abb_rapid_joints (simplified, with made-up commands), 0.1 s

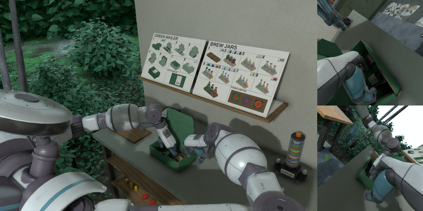R joints 122 58 -96 106 116 -46 -55, 718 -156 141, 21 12 -97, 5 99 13, 25, tips 21 27 153, 22 89 155, 9 55 93. L joints 99 33 -70 91 78 -75 -50, 791 69 32, 26 25 -93, 10 95 29, 45, tips 22 -16 146, 20 -109 149, 9 -54 93. Torso joints 381. Camera -79 -652 918, 67 58 -46, 63 -77 -7
T_ROB_R: MoveAbsJ [122.5,58.2,-96.2,106.0,115.6,-45.5,-54.8], v10, fine, tool0;
T_ROB_R: g_MoveTo 25.1;
T_ROB_R: Set_thumb [21.2,26.6,152.9];
T_ROB_R: Set_index [22.0,89.4,155.0];
T_ROB_R: Set_middle [9.0,54.8,92.5];
T_ROB_L: MoveAbsJ [98.6,33.5,-69.8,90.6,77.8,-74.6,-50.0], v10, fine, tool0;
T_ROB_L: g_MoveTo 44.6;
T_ROB_L: Set_thumb [22.0,-16.5,146.3];
T_ROB_L: Set_index [20.4,-108.6,148.6];
T_ROB_L: Set_middle [8.9,-54.3,92.5];
Set_torso [381.4];

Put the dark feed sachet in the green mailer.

T_ROB_R: g_MoveTo 25.6;
T_ROB_R: Set_thumb [21.2,26.5,152.9];
T_ROB_R: Set_index [22.1,90.0,154.9];
T_ROB_R: Set_middle [9.0,54.8,92.6];
T_ROB_L: MoveAbsJ [99.0,33.3,-69.9,90.8,77.6,-75.3,-49.6], v20, fine, tool0;
T_ROB_L: g_MoveTo 47.0;
T_ROB_L: Set_thumb [21.4,-16.3,146.2];
T_ROB_L: Set_index [20.4,-111.3,148.1];
T_ROB_L: Set_middle [8.9,-54.3,92.2];
